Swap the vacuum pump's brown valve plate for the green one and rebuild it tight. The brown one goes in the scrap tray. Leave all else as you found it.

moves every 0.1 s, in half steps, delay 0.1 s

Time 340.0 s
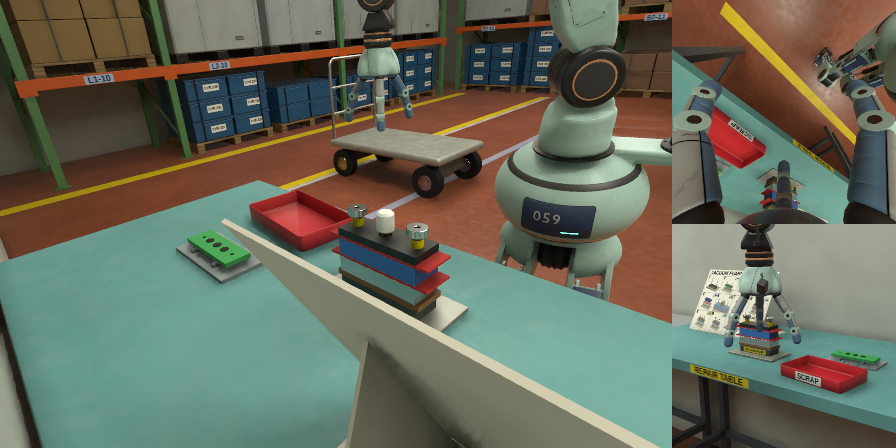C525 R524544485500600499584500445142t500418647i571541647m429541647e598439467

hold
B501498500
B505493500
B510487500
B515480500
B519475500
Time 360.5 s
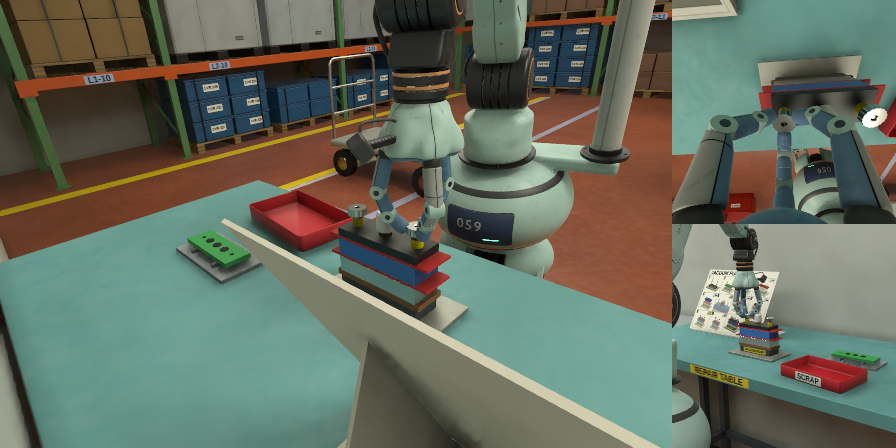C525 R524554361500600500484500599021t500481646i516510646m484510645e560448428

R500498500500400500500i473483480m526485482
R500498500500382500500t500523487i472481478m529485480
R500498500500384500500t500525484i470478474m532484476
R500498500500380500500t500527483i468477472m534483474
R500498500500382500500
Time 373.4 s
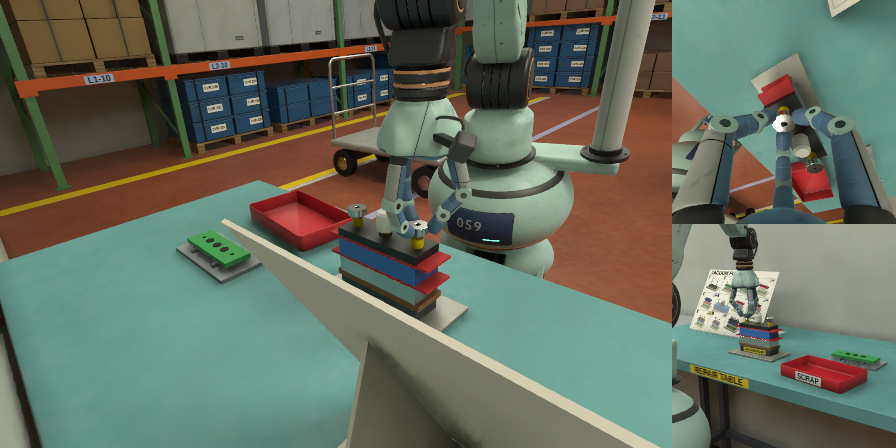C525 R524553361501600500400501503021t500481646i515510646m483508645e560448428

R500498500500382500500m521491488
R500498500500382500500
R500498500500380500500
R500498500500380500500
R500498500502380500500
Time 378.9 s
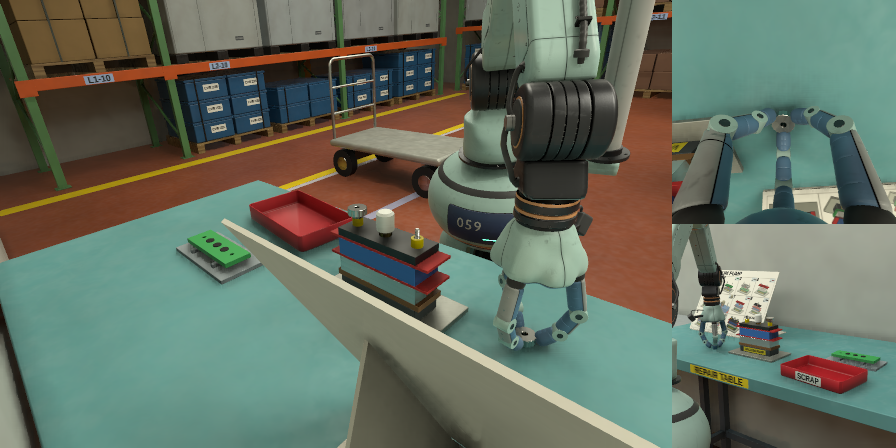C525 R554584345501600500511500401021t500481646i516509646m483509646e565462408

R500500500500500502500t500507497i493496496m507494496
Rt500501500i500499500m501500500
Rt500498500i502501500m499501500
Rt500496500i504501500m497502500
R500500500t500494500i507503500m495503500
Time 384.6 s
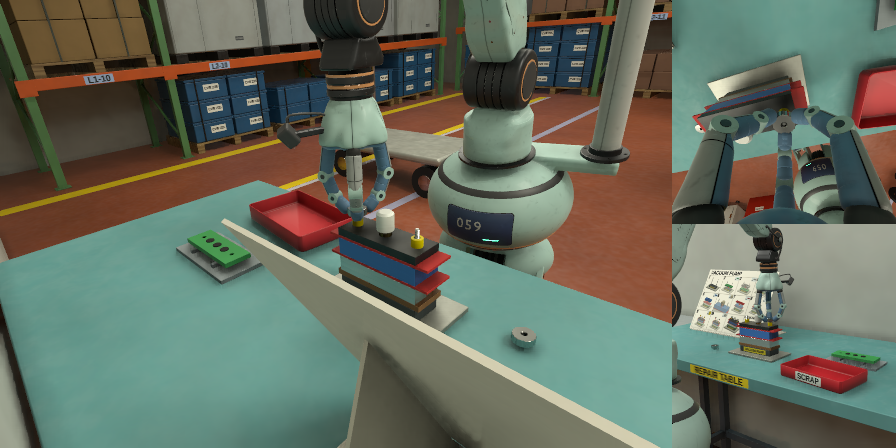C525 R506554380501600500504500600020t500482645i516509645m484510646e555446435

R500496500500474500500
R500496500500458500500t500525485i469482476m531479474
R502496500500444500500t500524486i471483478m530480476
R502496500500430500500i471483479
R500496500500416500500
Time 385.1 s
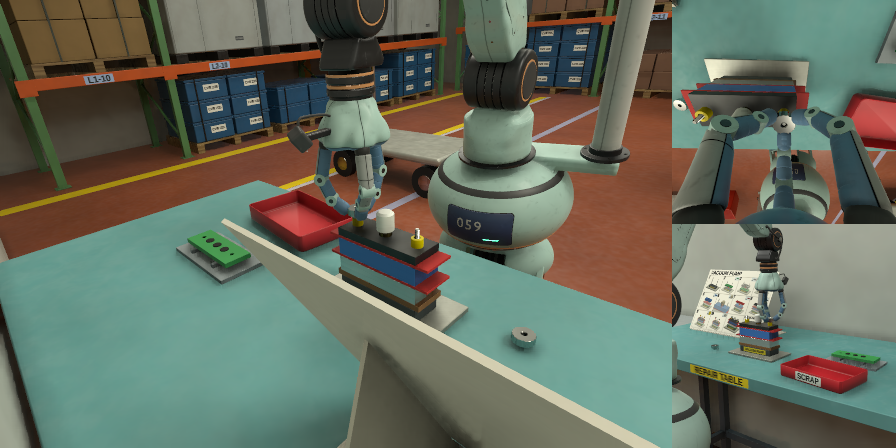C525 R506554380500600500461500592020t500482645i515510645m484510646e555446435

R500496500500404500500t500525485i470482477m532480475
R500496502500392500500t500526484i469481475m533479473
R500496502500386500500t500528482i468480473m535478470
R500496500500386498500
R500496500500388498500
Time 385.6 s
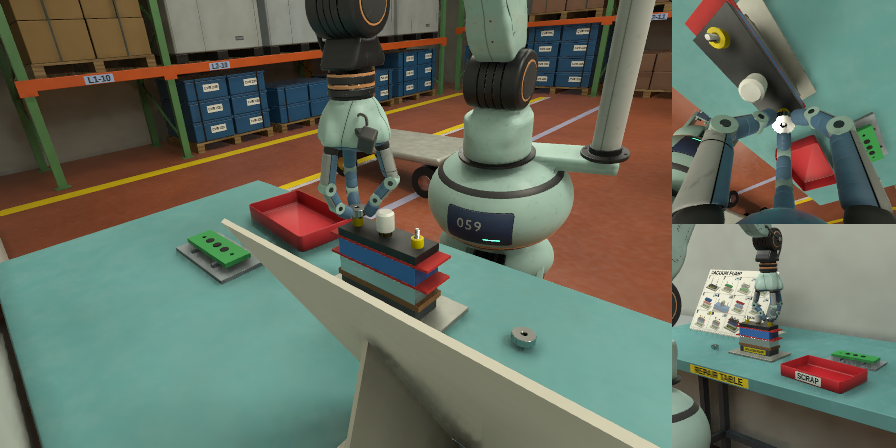C525 R506554380500600500401500517020t500482645i515509645m484509646e555446435

R500496502500388500500
R500496502500386500500
R500496500500386500500
R500496500500386498500
R500496500500386498500
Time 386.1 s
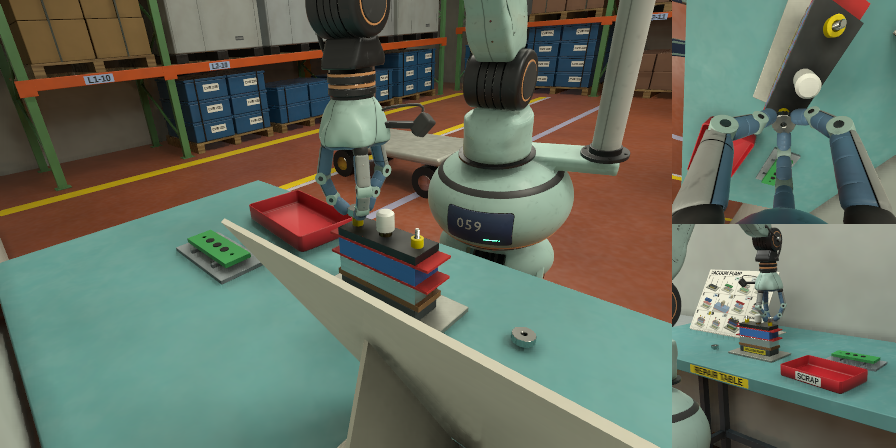C525 R506554380500600500437500422020t500482645i515509645m484509646e556446435

R498496500500386500500
R498496500500386500500
R498496500500386500500
R498496500500386500500
R500496500500386500500
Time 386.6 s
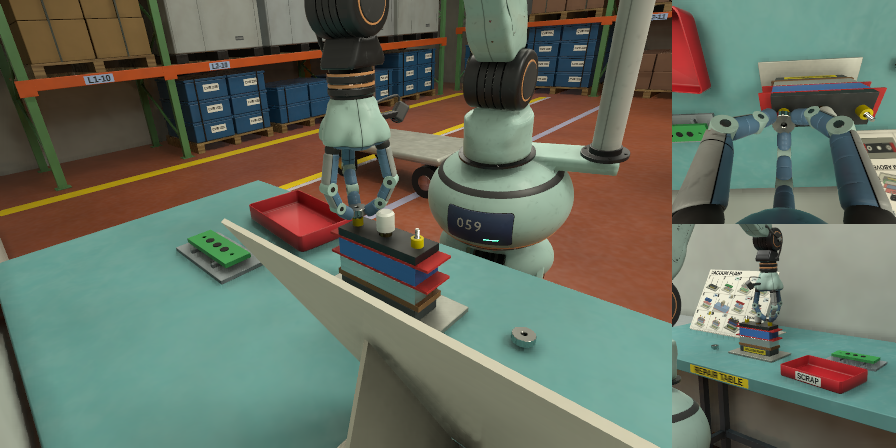C525 R506554381500600500539499408020t500482645i515509645m484510646e556446436

R500496498500388500500
R500496498500388500500
R500496498500386500500
R500496498500386500500
R500496498500386500500
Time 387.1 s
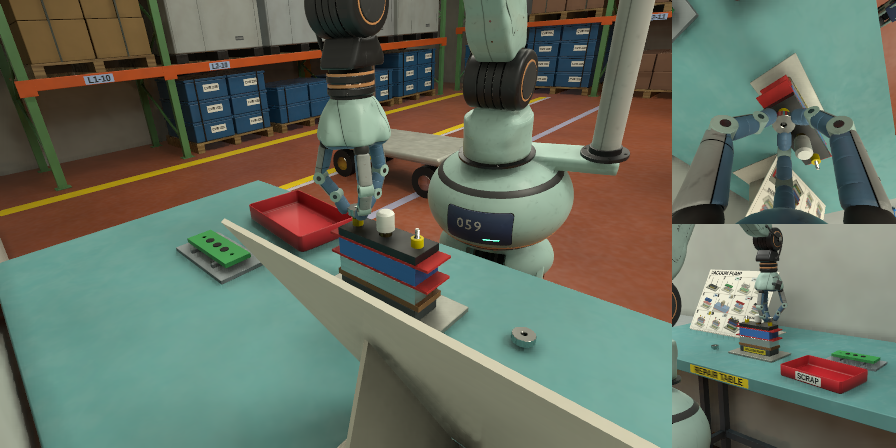C525 R506554381500600500599499490020t500482645i515509645m484510646e555446436

R500496498500386500500
R500496498500394500500t500522488i474484482m527482480
R500494498500436500500t500508497i491494496m510493495
R500490498500482500500t500499500i501500500m499500500
R500484500500522500500t500497500i502501500m498501500
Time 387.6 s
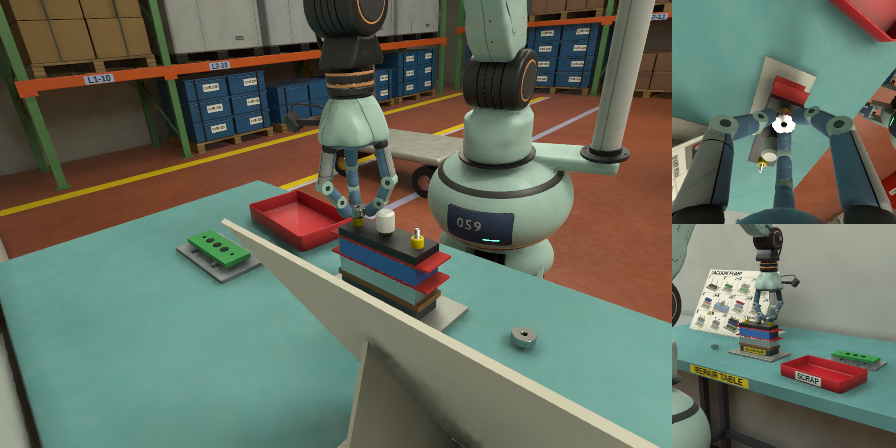C525 R506554380501600500582499557023t500481646i516510646m483510647e556446436

R500480500500552502500t500497499i502501499m498501499
R502488500500582502500
R502498500500606500500t500498500i502501500m498501500
R500500500500618500500t500498501i502501501m498501501
R498500500500620500500i502501501
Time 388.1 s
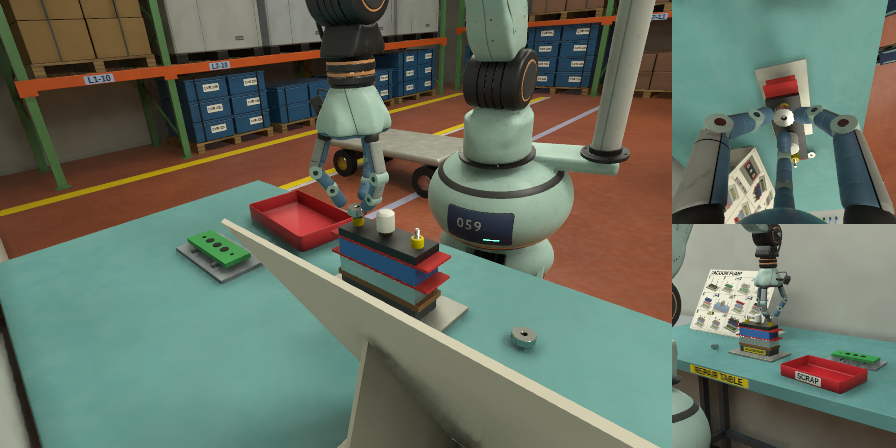C525 R506551380500600500598500480029t500477646i519511646m480512646e557445436

R500500500500618500500
R500502500500618500500m499500500
R500500500500618500500i501501500
R500500500500620500500
R500500500500618500500
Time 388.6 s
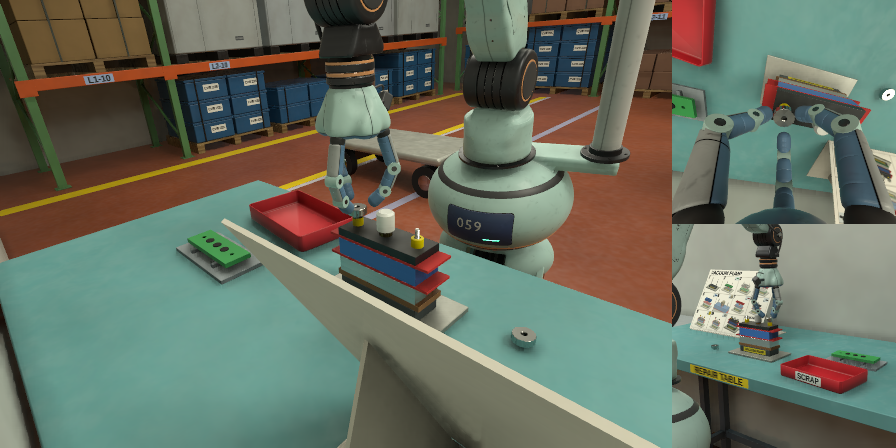C525 R506551380500600500525500403032t500476646i520512646m479512647e556445436

R500500500500618502500
R500500500500620502500
R500500500500620500500
R500500500498618500500
R500500500500618500500
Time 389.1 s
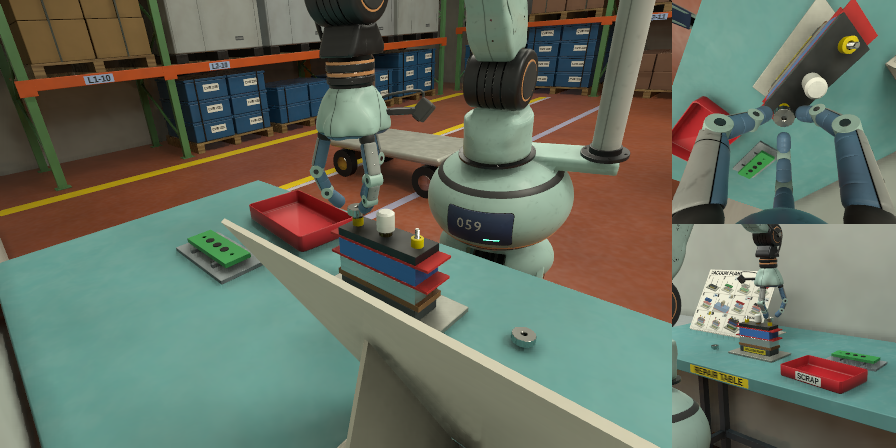C525 R506551380500600500424500435032t500476646i521512646m479512647e556445436

R500500500500620500500
R500500500500620502500
R500500500500618502500
R500500500498616500500
R500500500498618500500
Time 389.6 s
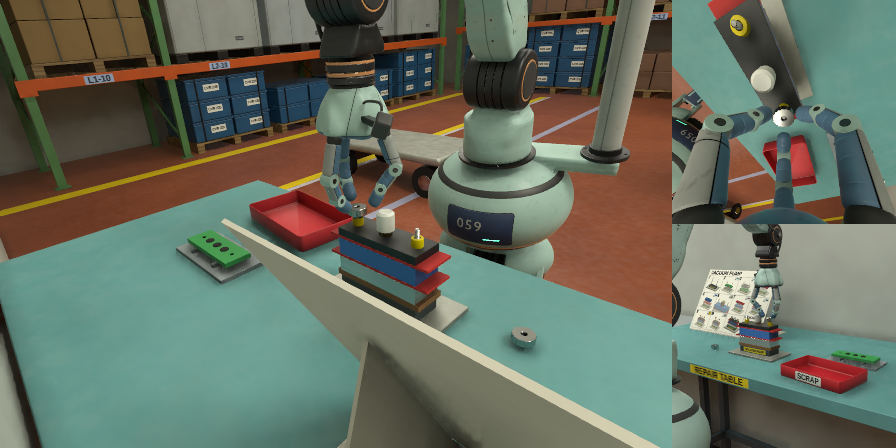C525 R506551380500600500408500539032t500476646i521512646m479512647e556445436

R500500500500620500500
R500500500500616500500
R500502500500614502500i499499500m501500500
R500510500500596502500t500504499i495497498m506497498
R500520500500570500500t500504500i496498500m504498500
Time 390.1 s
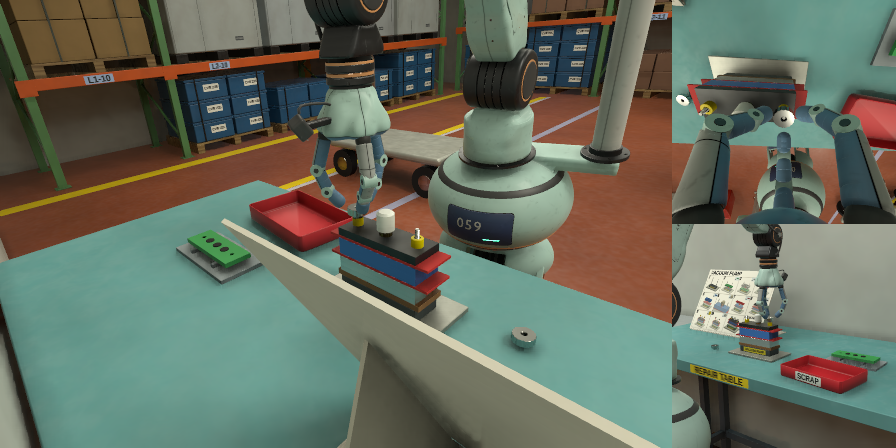C525 R506552380500600500488500599029t500477646i519511646m480511646e556445436

R500516500500538500500t500504500i497498500m504498500
Rt500503501i502501501m498501501
Rt500506498i491495496m509495496
R500500500t500517491i477487486m523486485
Rt500527483i466480473m534480473
Rt500527482i466480472m534480472
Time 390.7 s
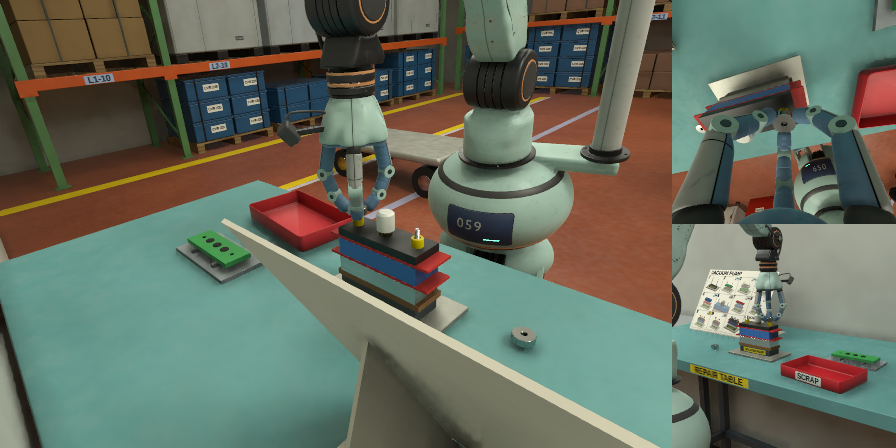C525 R506554380500600500505500600021t500482646i516510646m484509645e556446435

R500498500
Rt500526483m533481473
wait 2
R500498500500450500500
R500498500500400500500
R500496502500384498500
R498496502500382498500i468478473m534482473
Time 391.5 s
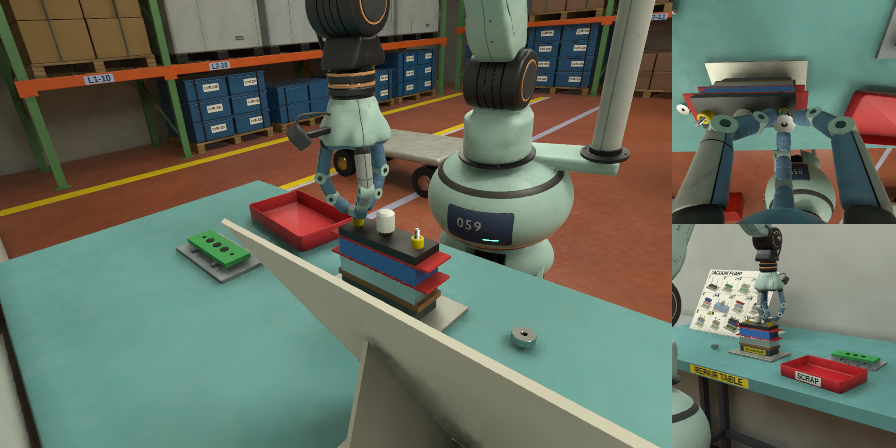C525 R506554380500600500459500591020t500483645i515511645m484509645e556446436

R498498500500380500500
R500498500500380500500
R500496500500380500500
R500498500500382498500
R500498500500382498500
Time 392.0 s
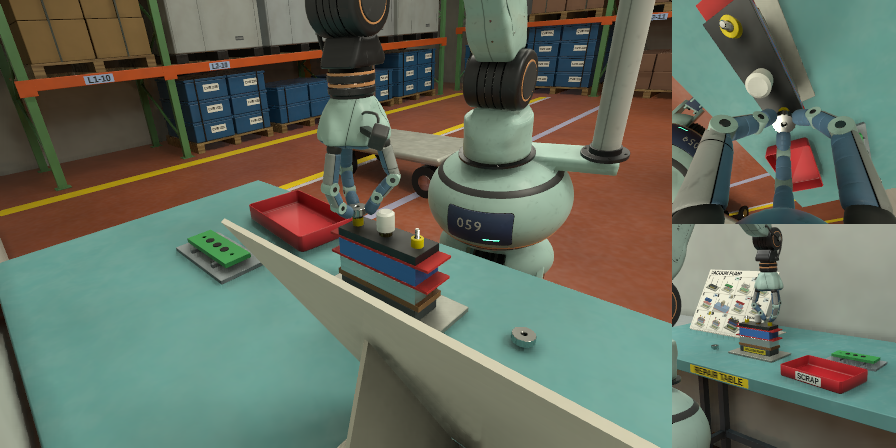C525 R506554380500600500400500502020t500482645i515511645m484508645e556446436

R500496500500382500500i469477473m534483473
R500496500500382500500
R500498500500382500500
R500498500502380500500
R500496500502380500500
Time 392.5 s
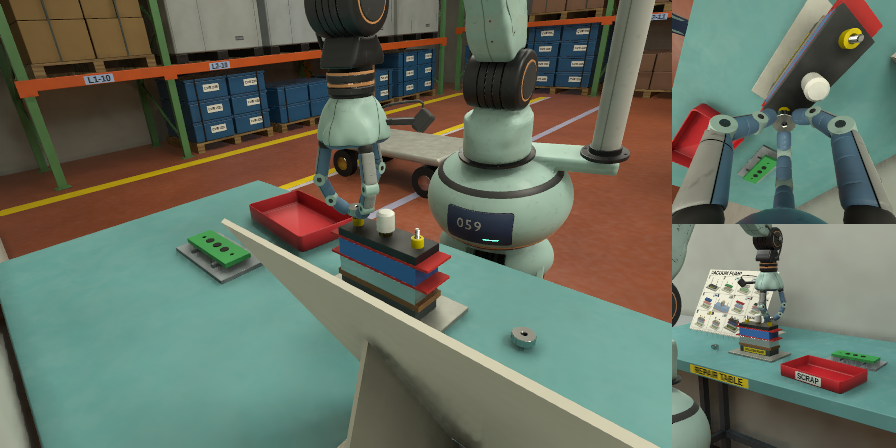C525 R506554381500600500454500411020t500482645i516510645m485509645e556446436

R500498500500382498500
R500498500500380498500
R500496500500380500500
R502498500500382500500
R500498500500382500500
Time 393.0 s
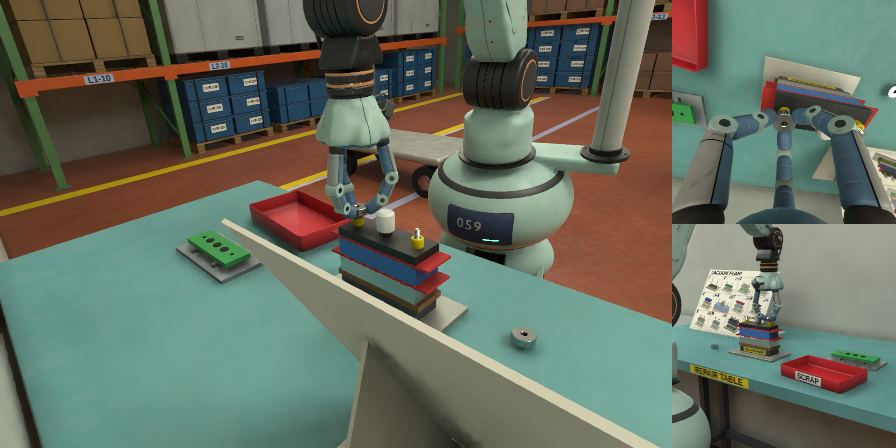C525 R506554380501600500560499420020t500482645i516509645m485509645e555446435

R500496500500380500500
R500496502500382500500
R500498502500382500500
R500498502500380500500
R500496500500388500500t500521488i474482481m526486482
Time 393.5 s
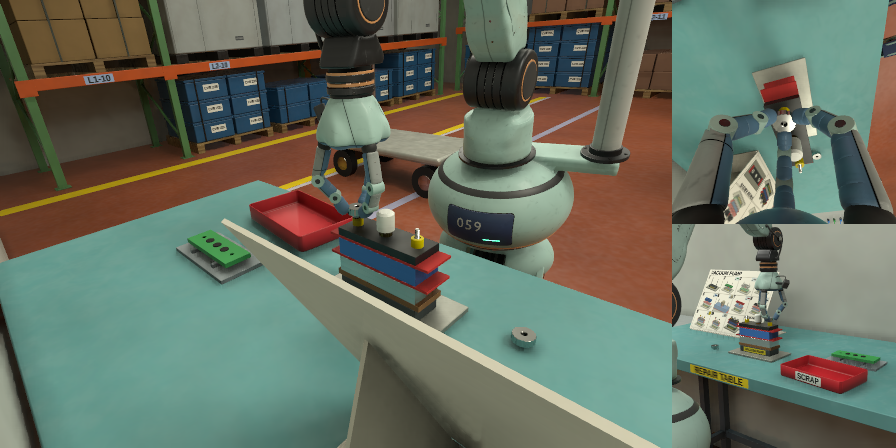C525 R506554380500600500598500519020t500482645i516509645m485509645e556446435

R500494500500430500500t500507497i490493495m510495495
R500490500500480500500t500499500i501500500m499500500
R498484500500522500500t500498500i502501500m498501500
R498480500500552500500
R500488502500584500500
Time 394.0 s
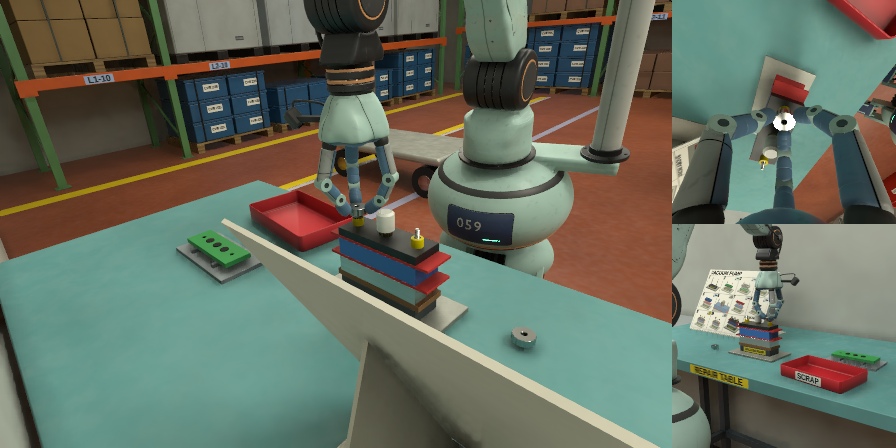C525 R506551380500600500588500547024t500480645i518510646m483510645e556445436

R500498500500606502500t500498500i502501500m498501500
R500502500500616502500t500497501i502501501m497502501
R502502500500618500500m497502501
R500500500500618500500t500498501
R500500500500618500500i501501500
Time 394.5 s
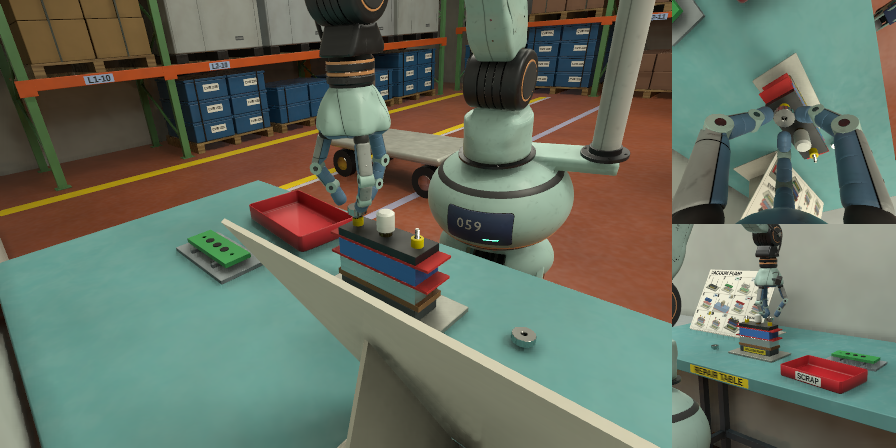C525 R506551380500600500586500450030t500477646i520512646m480512646e556445436

R500500500500620500500m499500500
R500500500500620500500
R500500500500618502500
R500500500500620502500
R500500500500618500500
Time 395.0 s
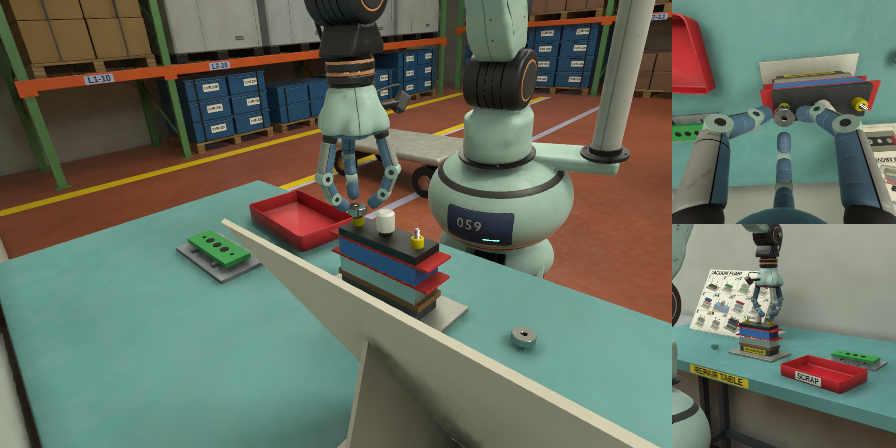C525 R506551380500600500492500400032t500476646i521512646m479512646e557445436

R500500500498618500500
R500500500498616500500
R500500500500618500500
R500500500500620500500
R500500500500618500500
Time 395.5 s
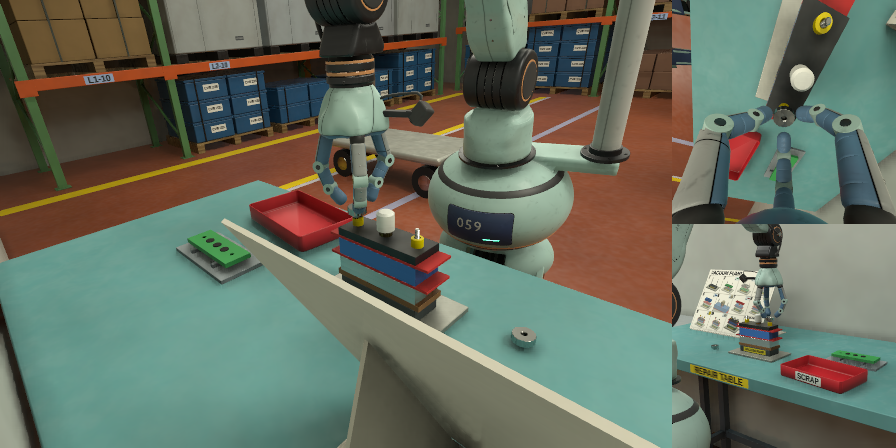C525 R506551380500600500403500474032t500476646i521512646m479512646e556445436

R500500500500620500500
R500500500500618502500
R500500500500620502500
R500500500500618500500
R500500500500616500500
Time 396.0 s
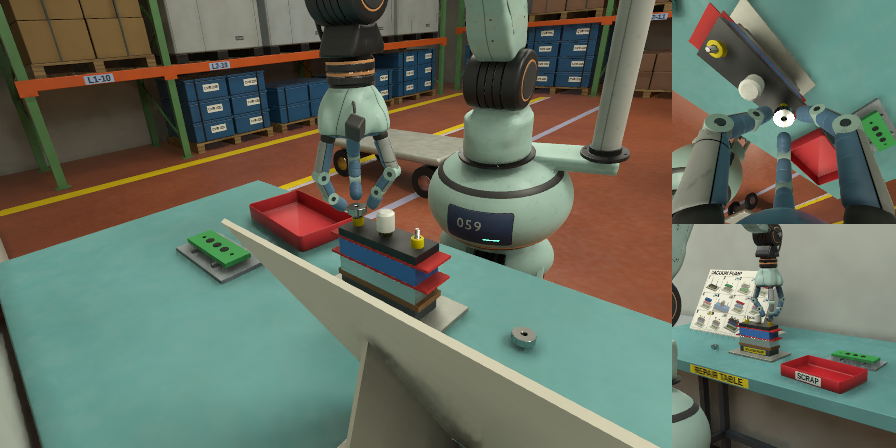C525 R506551380500600500427500568032t500476646i521512646m479512646e556445436

R500502500500614502500i500499500
R500510500500596502500t500504499i495496498m505497498
R500518500500570500500t500504500i496498500m503498500
R500514500500536500500t500504501i497498501
R500506500500512500500t500504500i500500501m498501501
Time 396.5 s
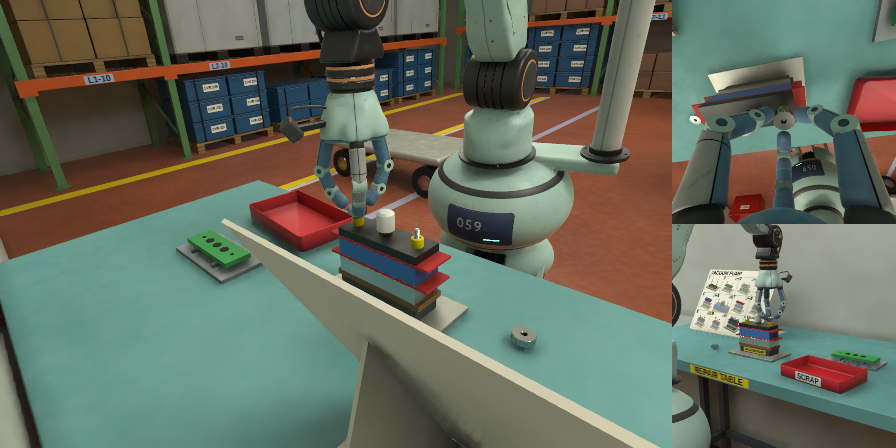C525 R506553380501600500503500600025t500479646i518510646m482510646e556446436

Rt500506497i492495496m509495496
Rt500517490i477487485m523487486
Rt500520488i473485481m526485483
Ri475486483m524486484
Ri475486483m525486484
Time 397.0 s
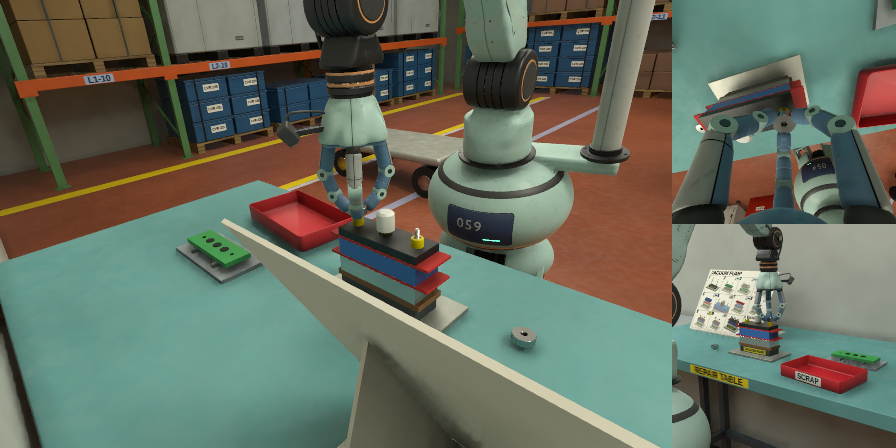C525 R506554380501600500505500600021t500482645i516509645m483509645e555446435

Rt500520489i474486482m526486483
hold
Ri473485481m527486482
R500498502500492500500t500521488i472484480m528485481
R500498502500450500500t500522487i471484479m529485480
R500498500500406500500t500524486i470483477m530484478
R500498500500384500500t500526484i467482474m533483475
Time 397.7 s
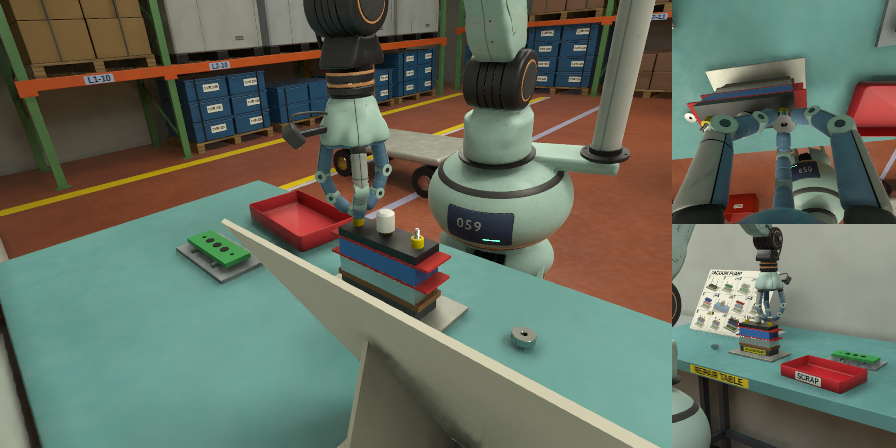C525 R506554380500600500469500595020t500482645i516509645m483509645e555446435

R500496502500382500500i467482473
R500496502500382500500
R500498500500380498500
R500498500500382498500
R498496500500380500500
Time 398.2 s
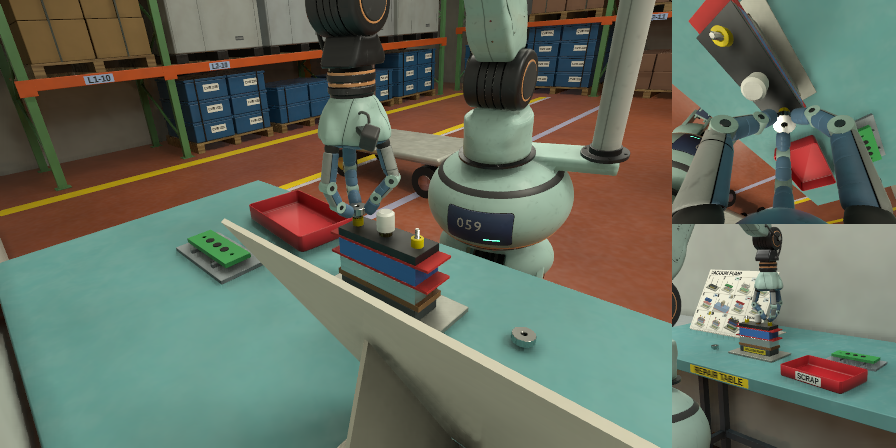C525 R506554380500600500400500503020t500483645i516508645m483508645e556446436

R498496500500382500500
R498498500500380498500
R498498500500380498500
R500496500500380500500
R500496500500380500500i466482473m534484475
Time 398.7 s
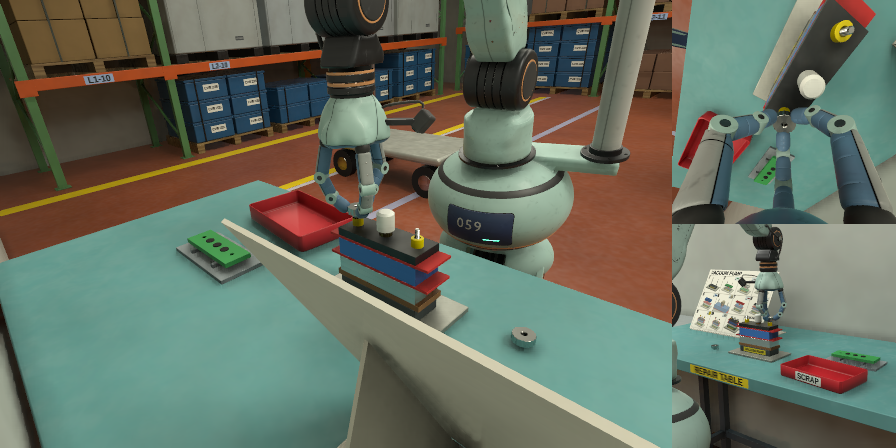C525 R506554381500600500445500417020t500483645i516508645m483508645e556446436

R500498498500382500500
R500498498500380500500
R500496498500380500500
R500496498502380500500
R500498498502380500500
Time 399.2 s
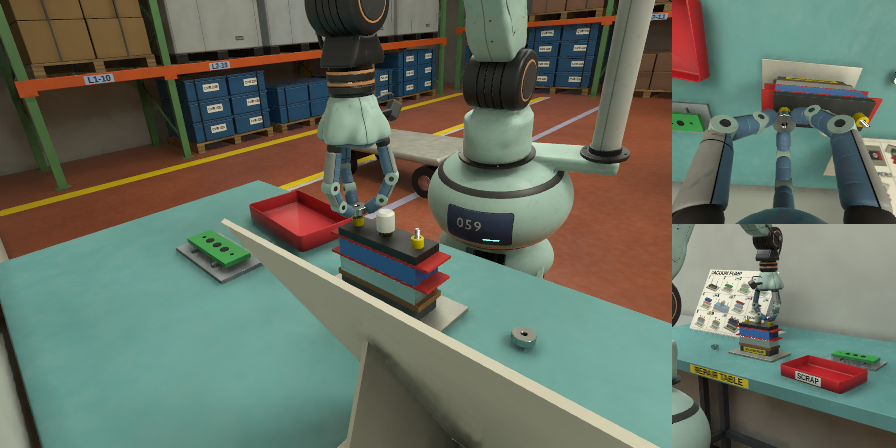C525 R506554381500600500551500414020t500483645i516508645m484509645e556446436

R500498500500382500500
R500496500500382498500
R502496500500382500500
R502498500500380500500
R502498500500382500500
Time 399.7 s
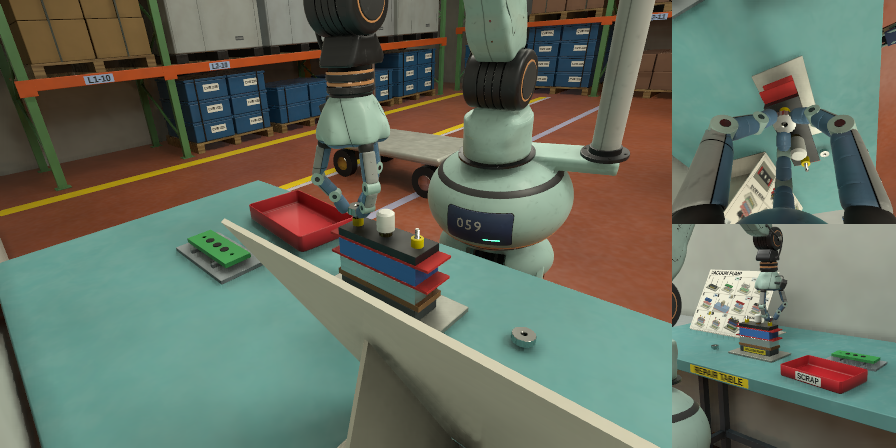C525 R506554380500600500600500508020t500483645i516508645m484509645e556446436

R502496500502388500500t500520489i472486481m527488483
R500494500500430500500t500507497i489495495m510496496
R500490500500478500500t500499500i501500500m499500500
R500484502500522500500t500498500i502501500m498501500
R500482500500554500500
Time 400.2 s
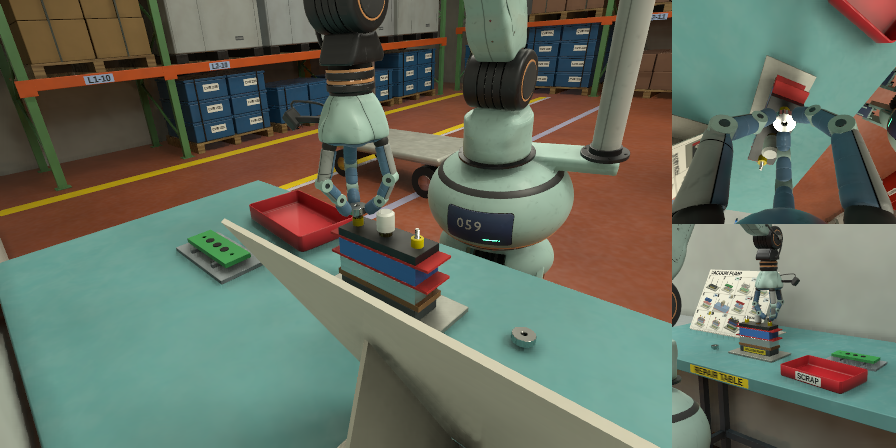C525 R506551380500600500588500547024t500481645i518509645m482510645e556445436

R500490500500584500500t500499500
R500496500500606502500t500497501i502502501m499501501
R500500500500616502500t500497501i502502501m498502501
R502500500500620500500t500497501i502502501
R500500500500620500500t500498501
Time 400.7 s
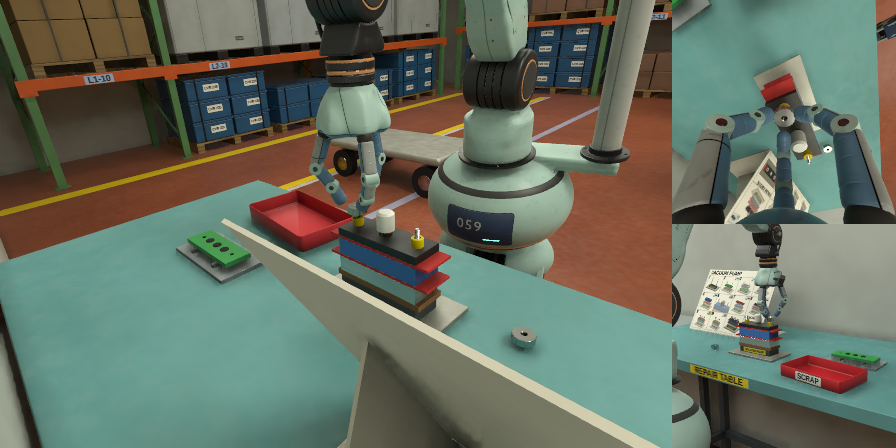C525 R506550380500600500591500459029t500478646i520511646m480511646e557445437

R500500500500618500500i501501500
R500500500500616500500t500499500
R500500500500618500500m499500500
R500500500500620500500
R500500500500618502500
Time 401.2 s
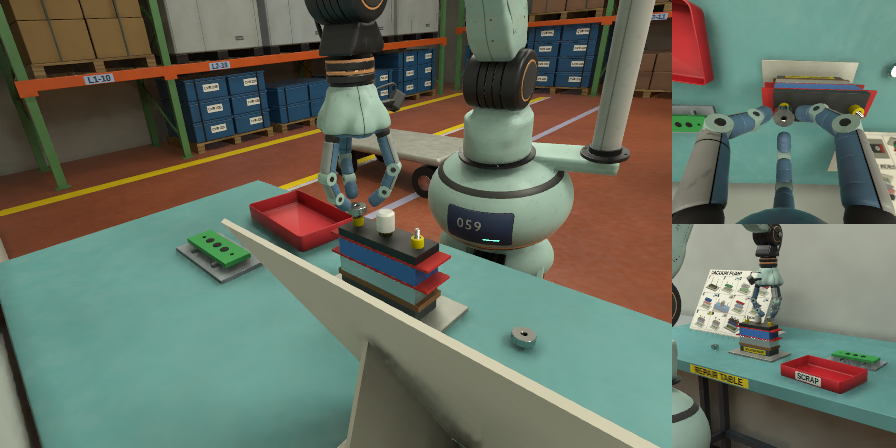C525 R506550380501600500502500400032t500476646i521512646m479512646e556445437

R500500500500616502500
R500500500498618500500
R500500500498620500500
R500500500500618500500
R500500500500616500500
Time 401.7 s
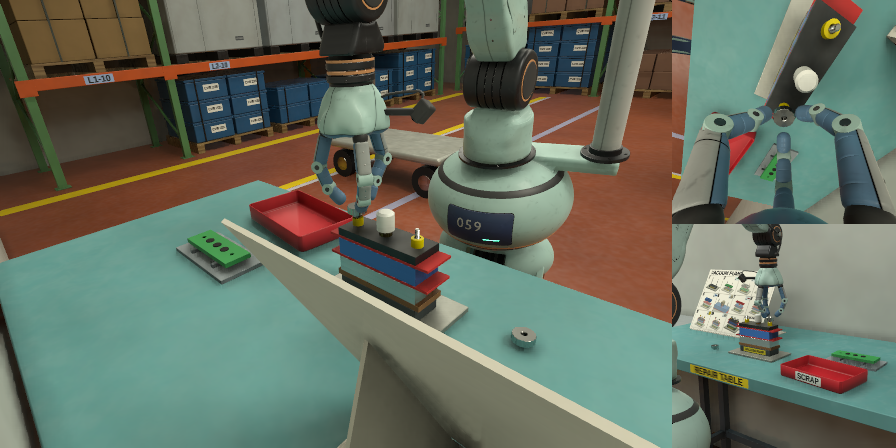C525 R506550380500600500407500464032t500476646i521512646m479512646e557445437

R500500500500616500500
R500500500500618500500
R500500500500620502500
R500500500500618502500
R500500500500618500500
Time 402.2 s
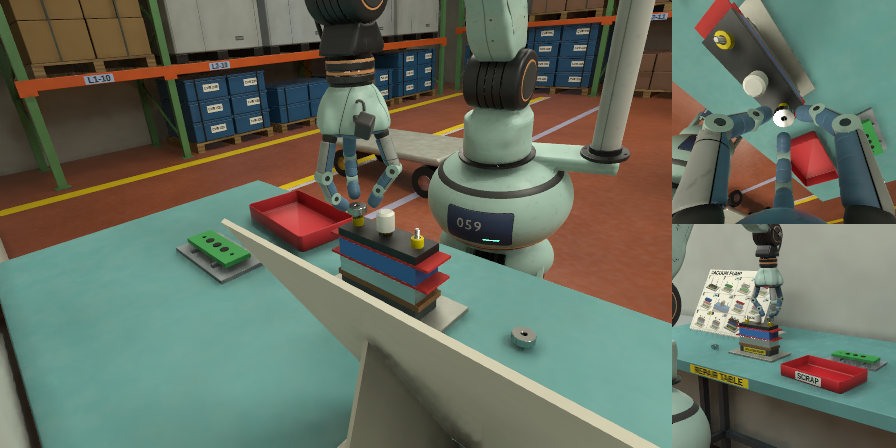C525 R506550380500600500426500568032t500476646i521512646m479512646e557445437

R500500500500618500500
R500502500500616502500i499500500
R500512500500594502500t500505499i494497498m506497498
R500520500500568500500t500504500i496498500m504498500
R500514500500538500500t500504501i497498501
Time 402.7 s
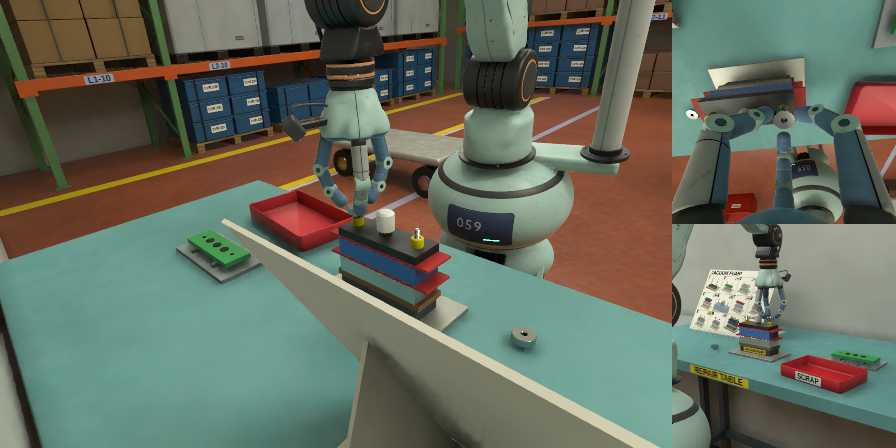C525 R506553380501600500503500600025t500479646i518510646m482510646e556446436

Rt500499501i501501501m499501501
Rt500511495i486492493m514492493
Rt500522487i472484480m527484481
Rt500529481i465480471m534480472
Rt500528482m532481474
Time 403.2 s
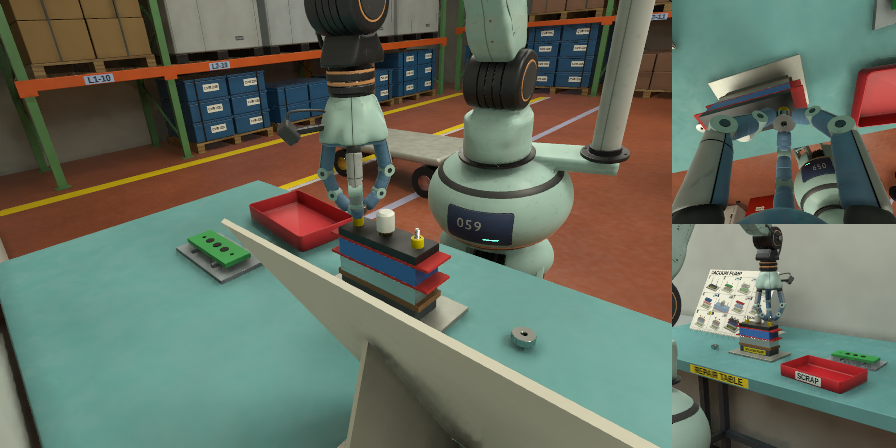C525 R506554380500600500505500600020t500482645i516510645m485509645e556446436

Rt500527483i467480473
hold
Ri468479473m532482475
Rt500524485i470480475m530484478
R500498500500492500500t500519490i476483483m523487485
R500498500500450500500t500518490i477483483m523488485
R500498500500406500500
